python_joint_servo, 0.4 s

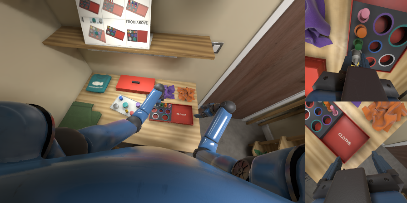R joints 26 6 105 26 -105 -73, 480 -309 128, 25 35 -91, 82 -57 0, 94. L joints -22 25 66 0 -92 -68, 549 24 47, 0 0 -100, -100 0 0, 27. Torso joints 747. Base. Camera 97 9 856, 50 7 -86, 14 -99 0
right.servo_j([0.459, 0.102, 1.826, 0.448, -1.827, -1.283])
right.gripper.move(0.094)
left.servo_j([-0.390, 0.443, 1.157, -0.002, -1.604, -1.182])
left.gripper.move(0.027)
torso.move(0.747)
base.move(0.000, 0.000, 0.000)

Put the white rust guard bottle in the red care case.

left.servo_j([-0.390, 0.446, 1.126, -0.002, -1.576, -1.182])
left.gripper.move(0.023)
